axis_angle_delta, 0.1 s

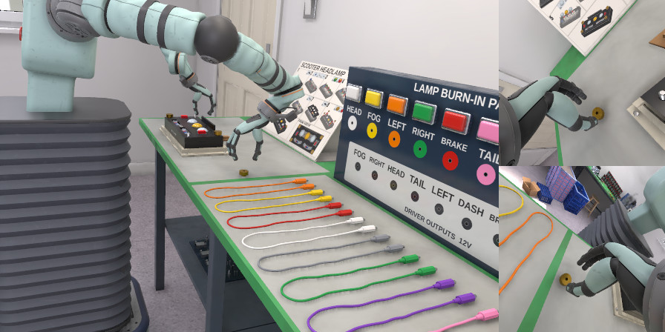R 441 -297 55, 0 0 -100, -97 26 0, 39, tips 12 14 104, 18 65 105, 3 65 105. L 497 261 53, 0 0 -100, -100 -1 0, 38, tips 13 -14 104, 18 -65 105, 3 -64 105. Base. Camera 14 -1279 381, 39 87 -31, 92 -39 7

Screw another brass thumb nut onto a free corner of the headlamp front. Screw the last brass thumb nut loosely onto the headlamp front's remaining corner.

right position: 0.0 0.0 -0.6; gripper: 3.9; thumb: 0.0 0.0 0.0; index: 0.0 0.0 0.0; middle: 0.0 0.1 0.0
left position: 0.0 -0.1 -0.6; gripper: 3.8; thumb: 0.0 0.0 0.0; index: 0.0 0.0 0.0; middle: 0.0 0.0 0.0
base: 0.0 0.0 0.0
